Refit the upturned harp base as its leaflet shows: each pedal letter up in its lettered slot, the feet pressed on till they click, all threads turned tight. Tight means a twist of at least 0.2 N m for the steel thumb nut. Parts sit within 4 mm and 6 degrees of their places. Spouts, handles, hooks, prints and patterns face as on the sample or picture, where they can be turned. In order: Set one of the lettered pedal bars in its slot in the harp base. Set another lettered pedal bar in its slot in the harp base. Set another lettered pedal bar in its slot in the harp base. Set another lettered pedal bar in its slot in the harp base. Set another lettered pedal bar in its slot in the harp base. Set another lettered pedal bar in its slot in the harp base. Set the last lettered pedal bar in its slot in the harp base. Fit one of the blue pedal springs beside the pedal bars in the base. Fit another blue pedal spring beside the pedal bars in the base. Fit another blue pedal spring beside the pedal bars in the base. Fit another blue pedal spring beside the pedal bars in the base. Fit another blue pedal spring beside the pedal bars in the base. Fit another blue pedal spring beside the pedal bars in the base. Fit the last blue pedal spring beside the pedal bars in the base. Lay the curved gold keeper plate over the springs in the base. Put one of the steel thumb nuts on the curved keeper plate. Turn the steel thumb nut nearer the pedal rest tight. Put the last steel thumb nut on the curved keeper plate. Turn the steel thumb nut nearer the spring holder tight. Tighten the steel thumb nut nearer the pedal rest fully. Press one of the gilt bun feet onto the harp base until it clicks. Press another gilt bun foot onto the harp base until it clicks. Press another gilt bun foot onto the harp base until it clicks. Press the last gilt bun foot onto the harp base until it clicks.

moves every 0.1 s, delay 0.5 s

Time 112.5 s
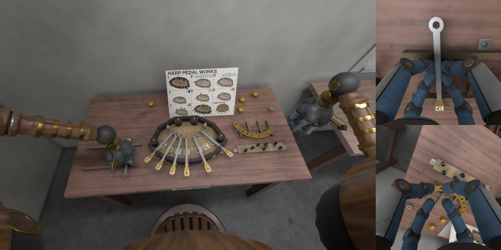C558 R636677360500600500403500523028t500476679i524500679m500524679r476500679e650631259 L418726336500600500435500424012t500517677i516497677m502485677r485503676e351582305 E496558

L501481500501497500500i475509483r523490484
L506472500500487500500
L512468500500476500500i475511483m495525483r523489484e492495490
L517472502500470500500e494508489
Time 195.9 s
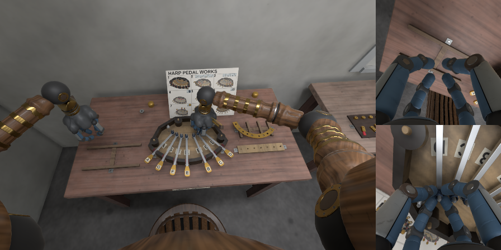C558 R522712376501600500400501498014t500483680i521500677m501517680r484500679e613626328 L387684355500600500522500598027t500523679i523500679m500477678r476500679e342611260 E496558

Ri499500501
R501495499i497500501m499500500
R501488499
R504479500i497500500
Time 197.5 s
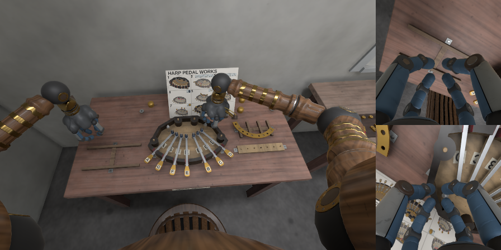C558 R536698381500600500400500498024t500478679i522500679m500522679r478500679e624618326 L387684355500600500522500598027t500523679i523500679m500477678r476500679e342611260 E496558

Rt500487504i517500506m500512504r483500506
Rt500459508i560500508m500541508r440500508
Rt500435505i590500498m500569505r402500493
Rt500436498i595500480m500572496r402500477
Rt500452492m500551492r432500471
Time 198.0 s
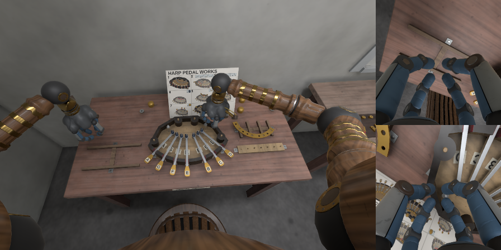C558 R536698381501600500400501498024t500478679i522500679m500522679r478500679e624618326 L387684355500600500522500598027t500523679i523500679m500477678r476500679e342611260 E496558

Rt500474492i531500483
Ri513500491r486500489
Ri510500492r493500495
Rt500500499i508500493
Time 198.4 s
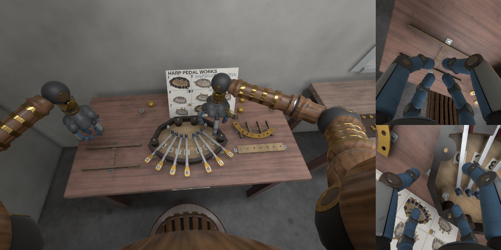C558 R536698381501600500400501498127t500426688i591500686m500572688r405500685e624618325 L387684355500600500522500598027t500523679i523500679m500477678r476500679e342611260 E496558

Rt500508500i506500494m500498499
R502498499500502500500t500515500m500492499
R504497498500505500500m500489499
R506497498500507500500t500508500m500489500
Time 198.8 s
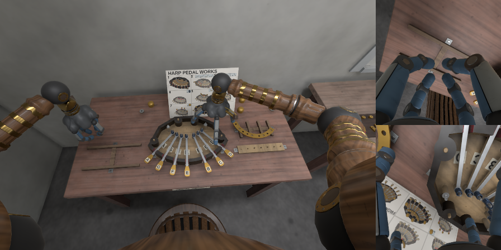C558 R536698381501600500400501498195t500390679i638500664m500609680r357500659e624618325 L387684355500600500522500598027t500523679i523500679m500477678r476500679e342611260 E496558

R507497499500508500500t500505500m500488500
R510498498500511501500t500504500m500488500
R513499498500514501500t500505500m500488500
R516500498500516500500t500506500m500488500
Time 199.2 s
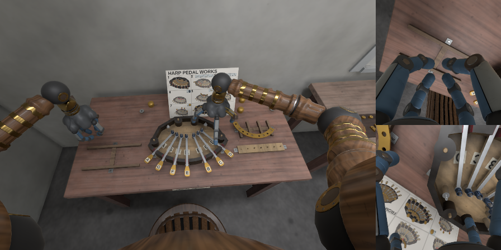C558 R537698381501600500400501501182t500401679i641500662m500603679r354500657e624618325 L387684355500600500522500598027t500523679i523500679m500477678r476500679e342611260 E496558

R518500497499516500500t500507500m500488500e507503491
R522501496499516500500t500508500m500488500
R525503496500517500500t500508500m500488500
R527504496500517500500t500508500m500488500
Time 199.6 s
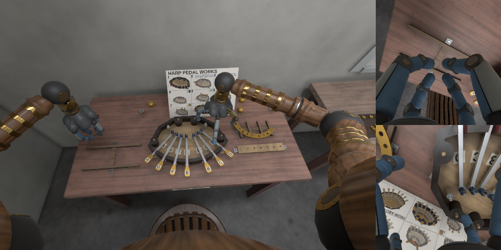C558 R540697381500600500401500516160t500409679i641500662m500588679r354500657e626619323 L387684355500600500522500598027t500523679i523500679m500477678r476500679e342611260 E496558

R528504496499516500500t500508500m500488500
R528504497499514499500t500508500m500488500
R528505497500514499500t500508500m500488500
R528505496500514500500t500511500m500488500
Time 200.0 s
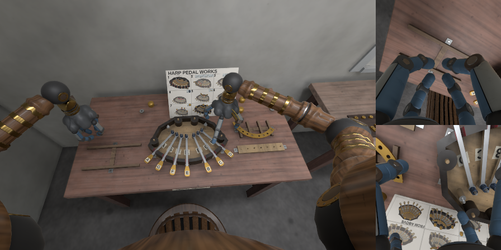C558 R549697380500600499408500540137t500417679i641500662m500574679r354500657e630621317 L387684355500600500522500598027t500523679i523500679m500477678r476500679e342611260 E496558

R527505496500514500500t500512500m500488500
R527505496499515500500t500512500m500488500e507503486
R526505496499516499500t500512500m500488500
R526505497500516499500t500512500m500488500
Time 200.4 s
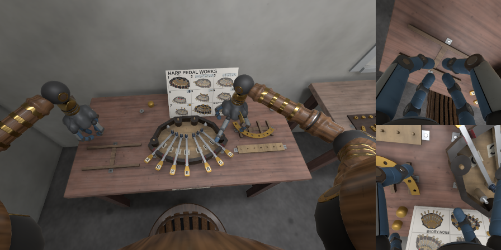C558 R560699379500600498420501560113t500428679i641500662m500560679r354500657e635625308 L387684355500600500522500598027t500523679i523500679m500477678r476500679e342611261 E496558

R526506497500516500500t500512500m500489500
R527507496499517500500t500512500m500494500
R526508496499517499500t500512500m500496500
R524508497500517499500t500512500
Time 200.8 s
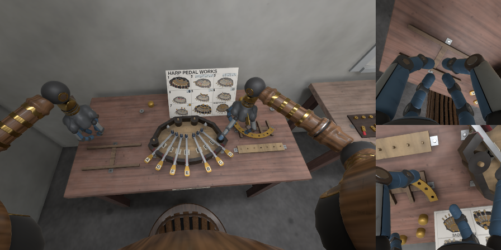C558 R572702378499600498436501577084t500442679i641500662m500546679r354500657e639628299 L387684355500600500522500598027t500523679i523500679m500477678r476500679e342611261 E496558

R522508497500517499500t500502499i504500496m500494498r502500502
R520509497499517499500t500501500i505500495m500499500r501500500e498506491
R518509497499518499500t500501500m500498500e498506492
R515509498500517499500t500506499i504500497m500496498r502500502e496507493
